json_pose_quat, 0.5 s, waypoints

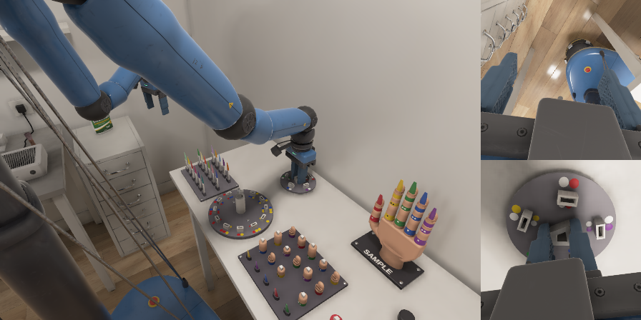R 597 -186 25, 0 0 -100, -27 -96 0, 21. L 444 425 157, 0 0 -100, 9 -100 0, 94. Base. Camera -40 -596 634, 55 60 -58, 71 -70 -5
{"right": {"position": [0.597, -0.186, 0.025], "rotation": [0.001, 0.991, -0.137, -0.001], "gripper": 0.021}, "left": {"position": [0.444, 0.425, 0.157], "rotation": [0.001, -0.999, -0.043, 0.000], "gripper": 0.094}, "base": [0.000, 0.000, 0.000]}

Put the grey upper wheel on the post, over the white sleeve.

{"right": {"position": [0.552, -0.177, 0.111], "rotation": [0.001, 0.960, -0.281, 0.000], "gripper": 0.000}, "left": {"rotation": [0.002, -0.999, -0.043, 0.000]}}
